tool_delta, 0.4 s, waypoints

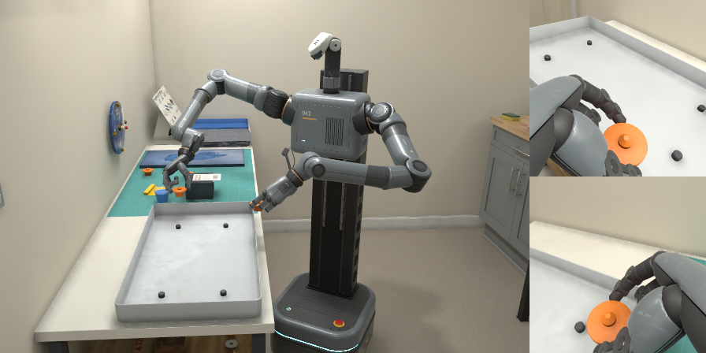R -316 647 1645, 28 74 -61, -95 10 -31, 32, tips 17 11 124, 26 75 125, 6 44 70, -13 41 62. L -17 641 1491, -54 73 42, 51 -12 85, 31, tips 17 -13 124, 26 -77 125, 6 -44 70, -13 -41 62. Base. Camera 764, 0 34 94, 100 0 0

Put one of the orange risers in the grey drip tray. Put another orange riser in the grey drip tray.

R522521569499500500486t501504500i500496500m500500501r500500500 L533493585500500500485t501496500i500504500m500500500r500500500 B500500500
